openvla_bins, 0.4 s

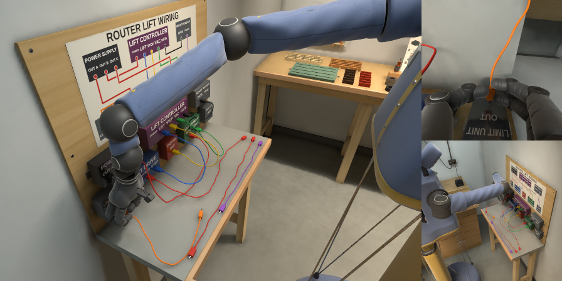R -266 232 845, -21 73 65, -44 53 -73, 5, tips 0 -17 160, 15 7 162, -15 14 162. Base. Camera 768, 0 -81 -58

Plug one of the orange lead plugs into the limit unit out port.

118 125 133 129 127 131 0 128 128 128 128 128 128 128 128 128 128 128 128
